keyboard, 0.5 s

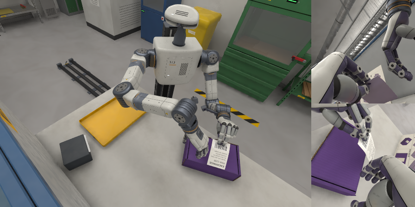R 206 616 316, -12 99 6, 89 14 -44, 52, tips 15 13 124, 21 80 125, 4 80 126, -13 81 121, -28 83 109. L 331 597 324, -29 37 -88, 6 93 37, 0, tips 14 -40 124, 23 -50 125, 5 -51 125, -10 -43 56, -22 -42 51. Base. Camera 1663, 6 74 67, 100 -8 0

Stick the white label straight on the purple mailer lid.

R> x1 L> d9 f30 w22
